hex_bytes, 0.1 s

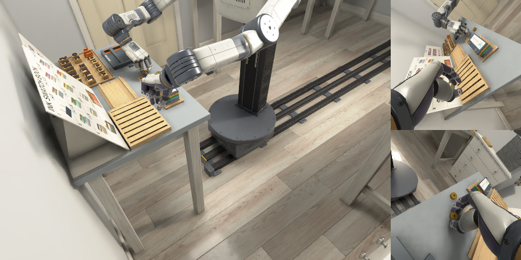R -274 652 1011, 0 100 0, 83 0 -56, 17, tips 15 31 124, 23 62 125, 6 63 125, -10 40 61, -21 40 55. L -154 529 629, -31 95 -8, 53 11 -84, 13, tips 15 -33 125, 24 -60 125, 7 -61 126, -10 -40 66, -21 -39 60. Base. Camera 1467, -5 72 69, 100 6 0

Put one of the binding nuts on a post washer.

800800800800800800FB0800800800800800800800800800800800800800800800800800800800800800DBA800800800800800800800800800800800800800800800800800800
